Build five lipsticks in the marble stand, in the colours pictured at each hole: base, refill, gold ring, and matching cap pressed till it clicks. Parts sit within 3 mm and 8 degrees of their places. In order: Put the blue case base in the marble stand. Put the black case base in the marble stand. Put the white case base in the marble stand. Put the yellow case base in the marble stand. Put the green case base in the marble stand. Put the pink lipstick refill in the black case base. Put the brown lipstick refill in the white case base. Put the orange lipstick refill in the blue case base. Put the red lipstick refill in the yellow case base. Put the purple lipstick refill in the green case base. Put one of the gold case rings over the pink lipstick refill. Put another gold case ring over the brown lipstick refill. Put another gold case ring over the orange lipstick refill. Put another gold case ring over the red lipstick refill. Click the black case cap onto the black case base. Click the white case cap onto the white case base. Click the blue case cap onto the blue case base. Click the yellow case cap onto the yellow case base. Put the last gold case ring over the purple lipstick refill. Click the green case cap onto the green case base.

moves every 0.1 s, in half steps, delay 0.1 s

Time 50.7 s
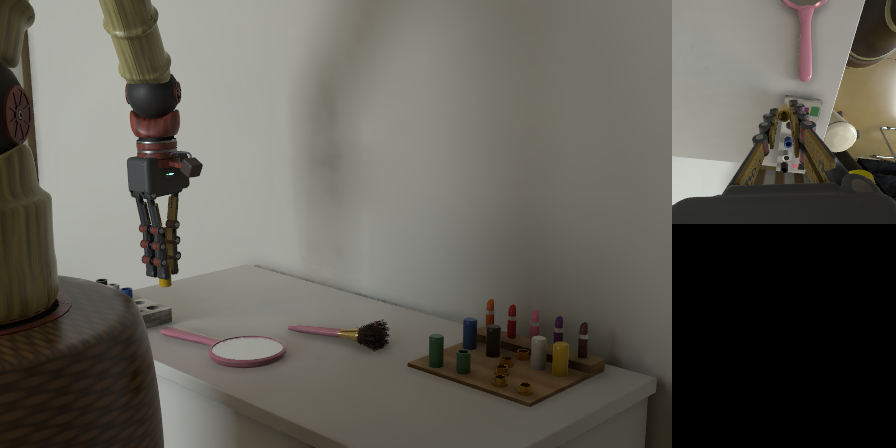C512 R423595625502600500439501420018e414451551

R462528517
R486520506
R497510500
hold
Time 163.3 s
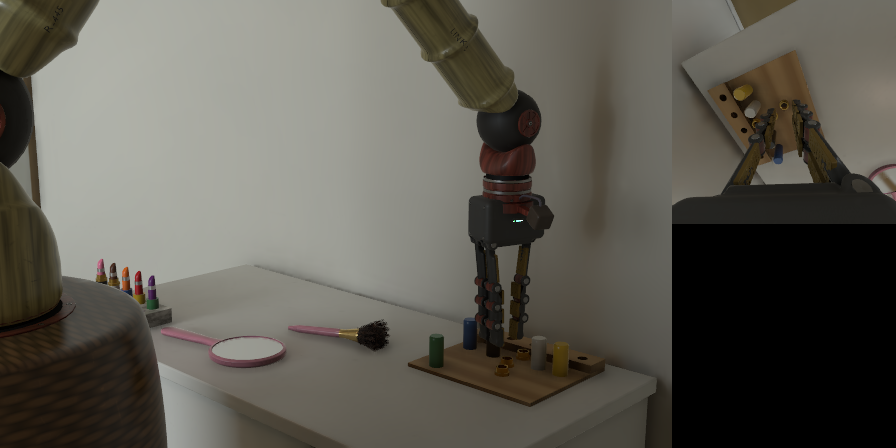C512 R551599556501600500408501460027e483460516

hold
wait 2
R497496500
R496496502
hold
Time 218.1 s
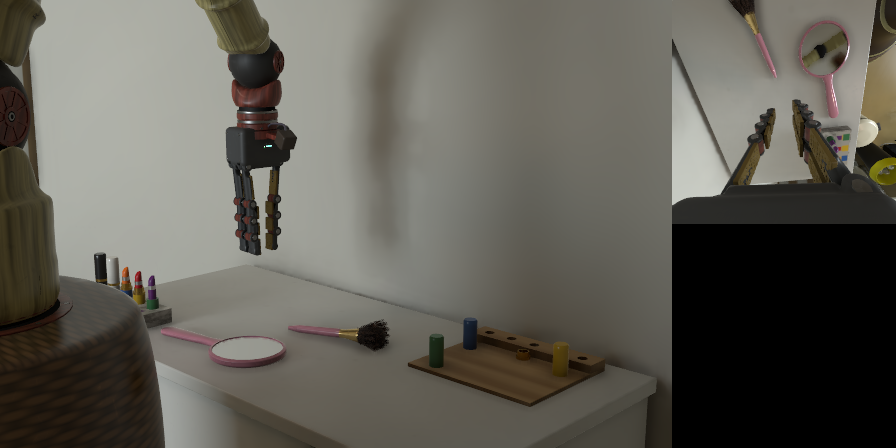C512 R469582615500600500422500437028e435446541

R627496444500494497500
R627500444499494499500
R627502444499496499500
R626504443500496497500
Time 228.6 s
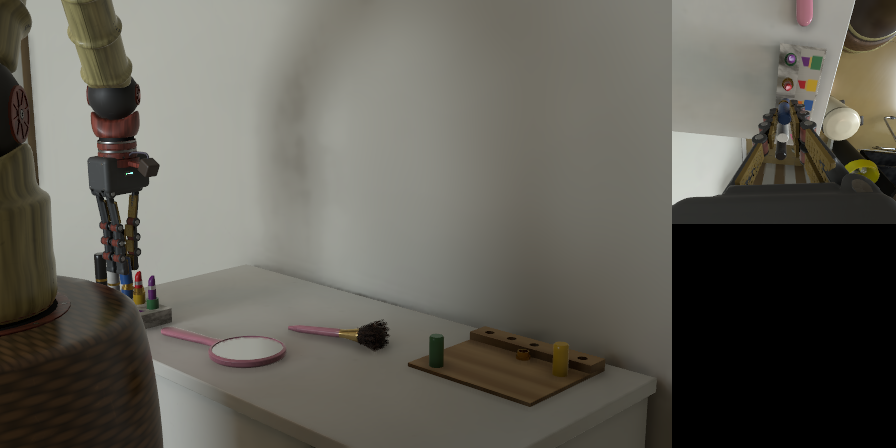C512 R407596638501600500439501421019e406458557

R501494493
R500490497
R500486500
R499492499500504500500
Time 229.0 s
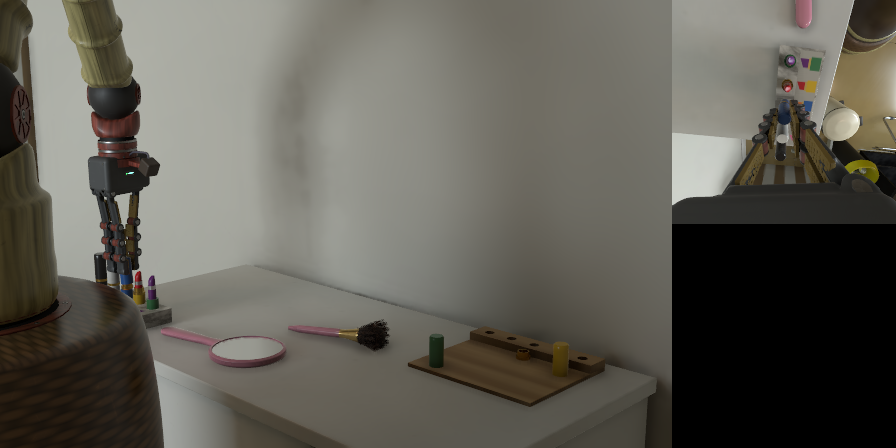C512 R407595637501600500439500421019e406457557

R500498497500510500500
R500502497500522500500
R501502499503532500500
R501504499503536500500
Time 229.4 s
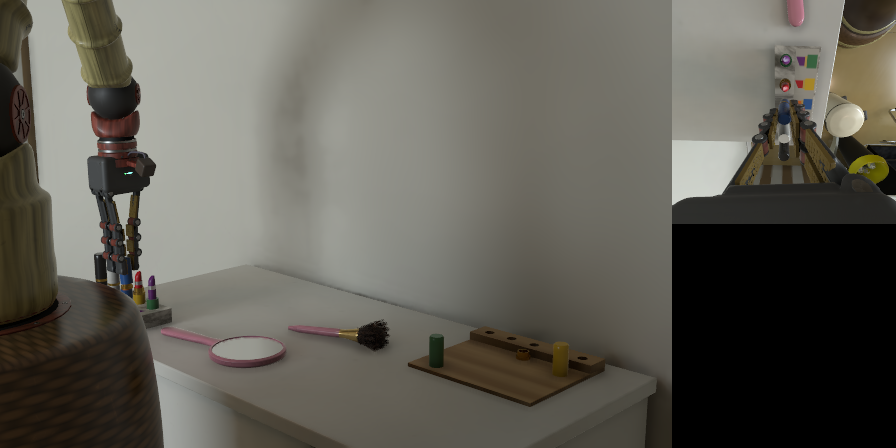C512 R407596637501600499432500426019e406458557

R500504497500534500500
R500510494500522500500
R501518493
R501520493
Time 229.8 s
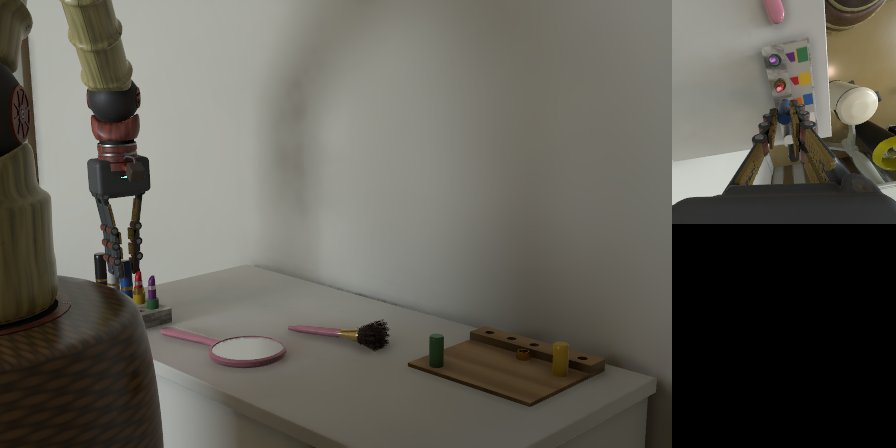C512 R407597638501600500417501444019e406458558

R501526490
hold
hold
R501514493
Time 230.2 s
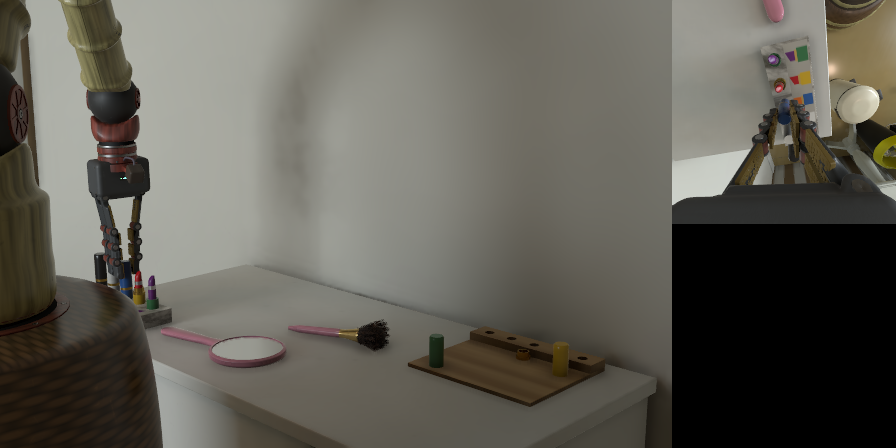C512 R407597638501600501417501444019e406459558

R501504496
hold
R501502493
hold
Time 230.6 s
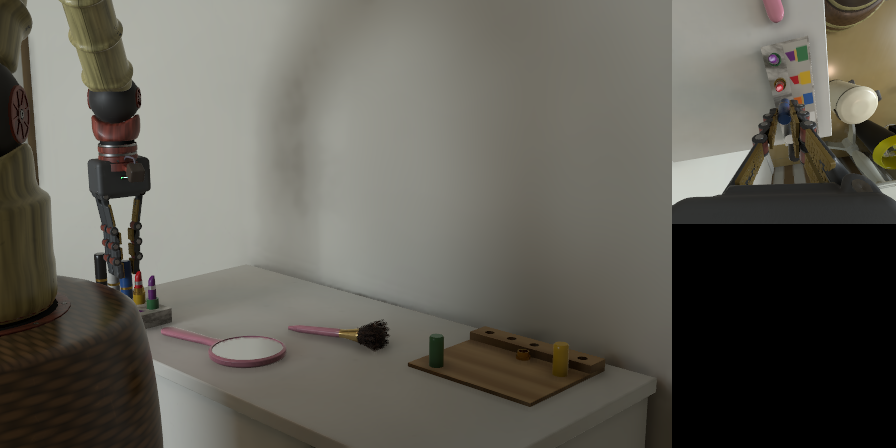C512 R407597638501600500417501444019e406459558

hold
R500496497500500500500
hold
R500496497
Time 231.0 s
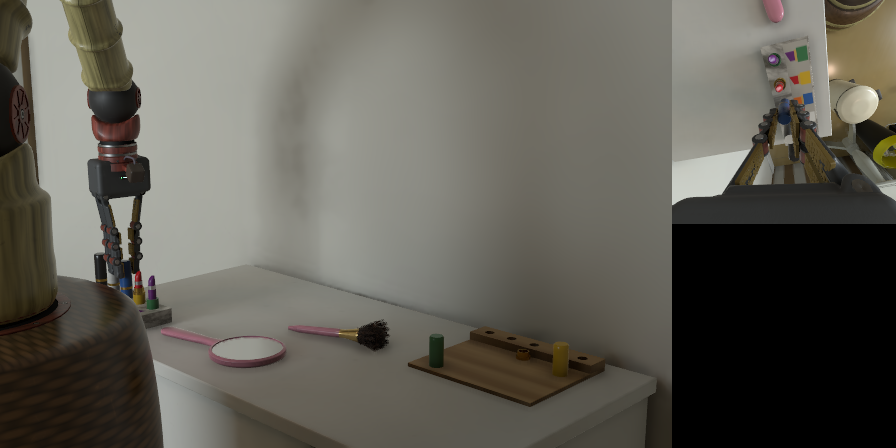C512 R407597638501600501417501444019e406458558

hold
R501496496501500499510
R500496497500500500509
hold
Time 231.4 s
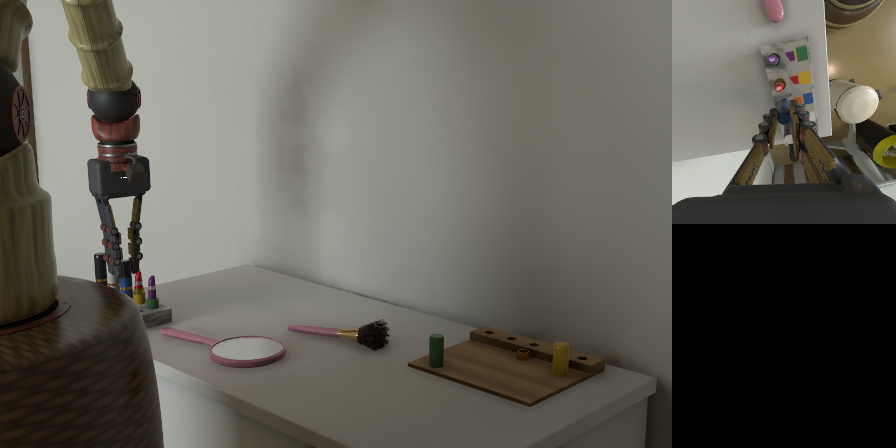C512 R407597638501600501417501444019e406458557

hold
hold
hold
hold
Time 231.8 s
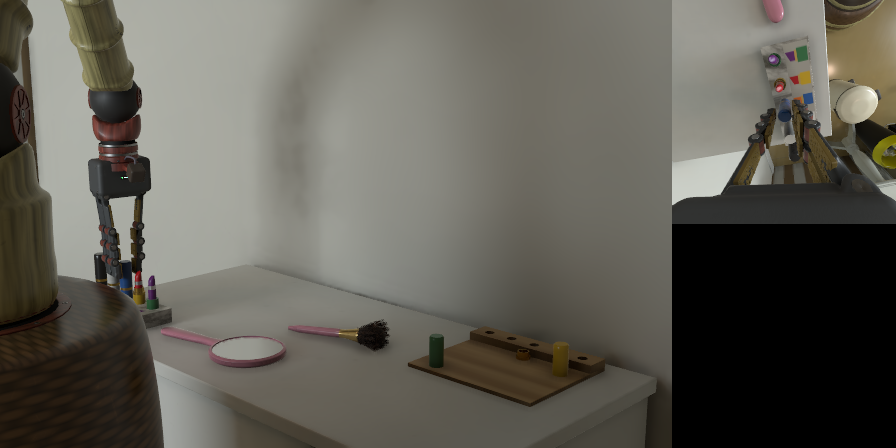C512 R407597638500600500417500444028e407458558

R501488496499500499500
R501476496
R501454496
R503434494
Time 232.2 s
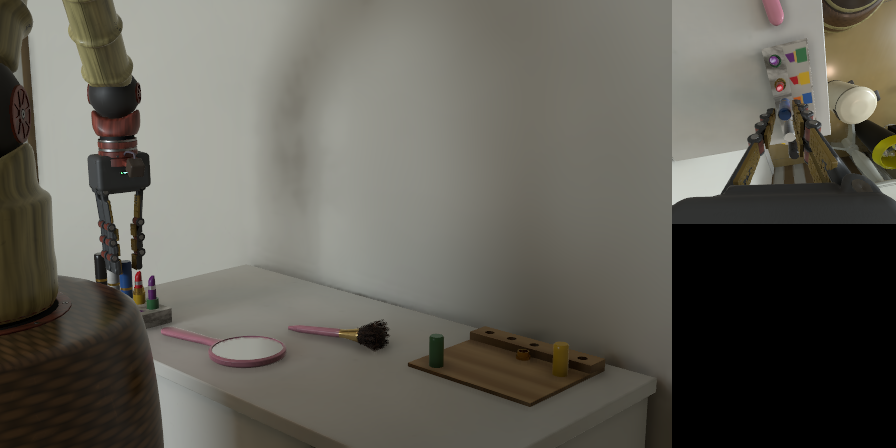C512 R407594638501600500417500444028e406457557

R518436487
R539454476500498500500
R573476461
R598486449500498500500
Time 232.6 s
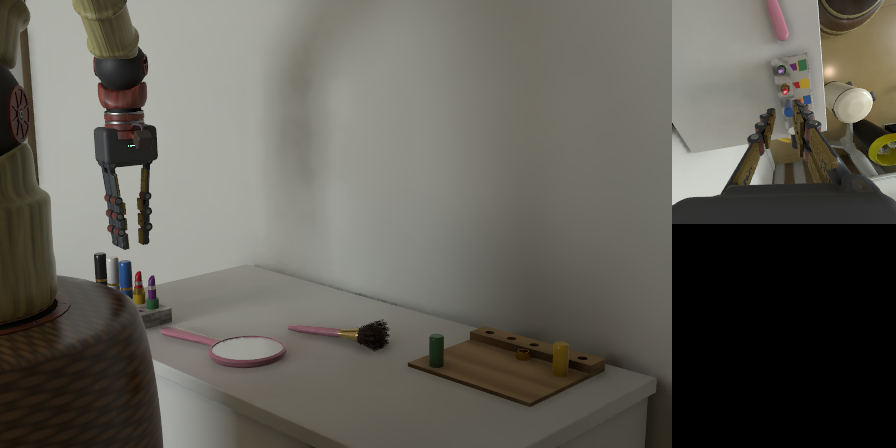C512 R413583635501600500418501443028e408450552

R614492440500498500500
R621492436499498499500
R623496435499496499500
R623496435
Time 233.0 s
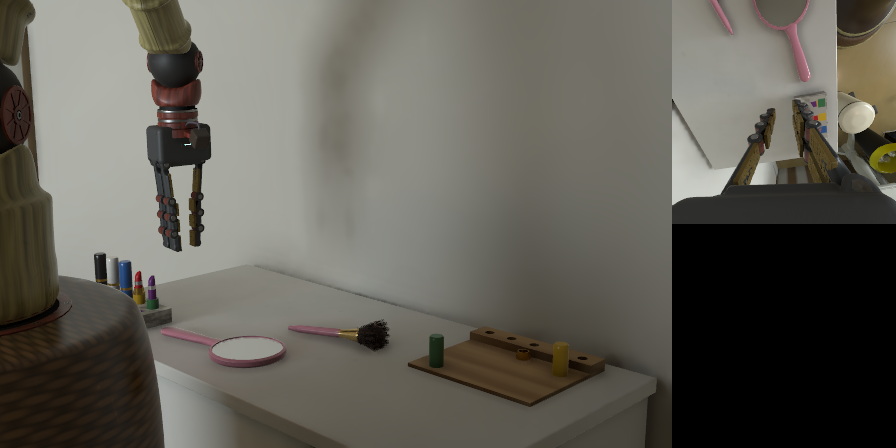C512 R437582622500600500418500442028e420445545

R623496435500496497500
R623496435500496497500
R623498435499496499500
R624498436499496499500
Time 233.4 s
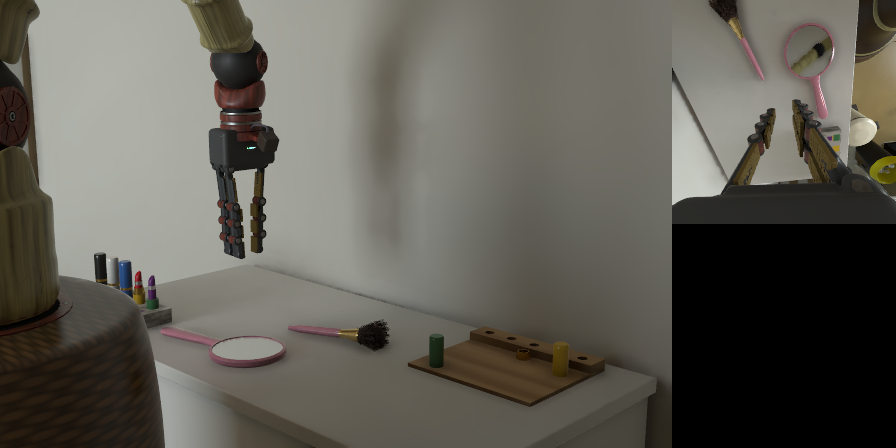C512 R463582609500600500420501440028e432442537

R624498436499496499500
R623498435500496497500
R623498435500496497500
R623496435499496499500
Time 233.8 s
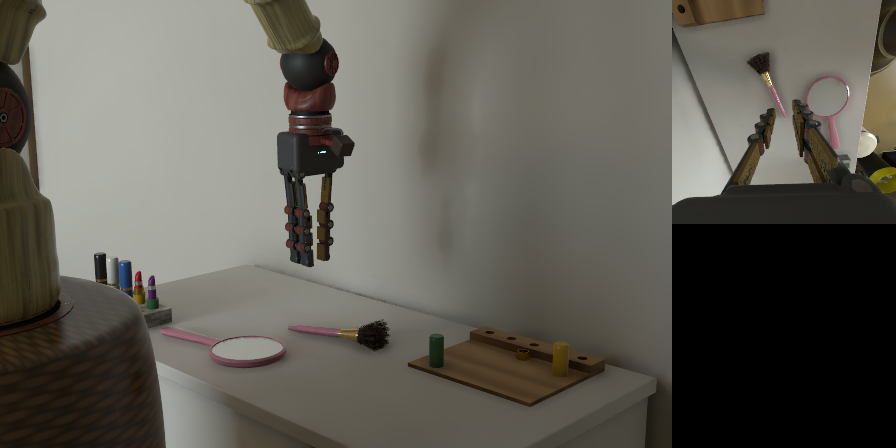C512 R490582596500600500422500437028e445442531

R624496436499496499500
R624498436500496497500
R624500436500496497500
R624500436500496497500
